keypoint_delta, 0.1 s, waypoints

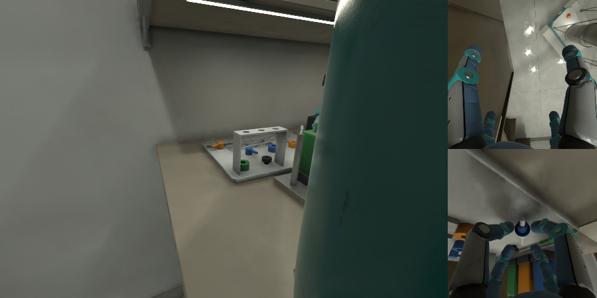R 334 183 573, -24 86 -45, 33 -36 -87, 37, tips 0 -25 123, 25 0 124, 0 26 123, -26 0 123. L -444 -58 -293, 0 100 0, 51 0 86, 126, tips 0 73 123, 73 0 123, 0 -73 123, -73 0 123. Base. Head -60 20. Camera 219, 0 35 94, 100 0 0

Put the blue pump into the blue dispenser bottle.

R500511500503496492496504510t500506500i494500500m500494500r505500500 L500500500 B499500501 E501500
